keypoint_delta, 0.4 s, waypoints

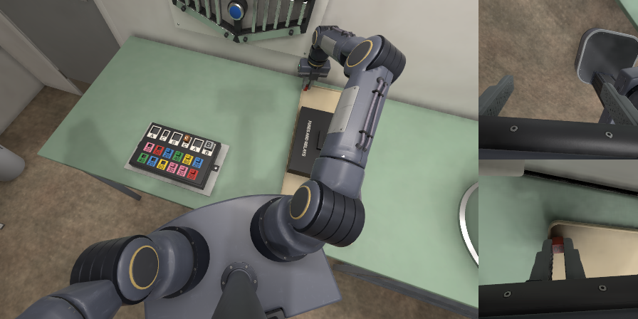R 287 715 658, 0 100 0, 100 0 -6, 13. L -496 388 15, 0 100 0, 94 0 35, 110. Base. Head -15 66. Camera 745, 0 91 40, 100 0 0

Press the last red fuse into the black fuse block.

R498468498513500500488500502 L500500500 B500500500
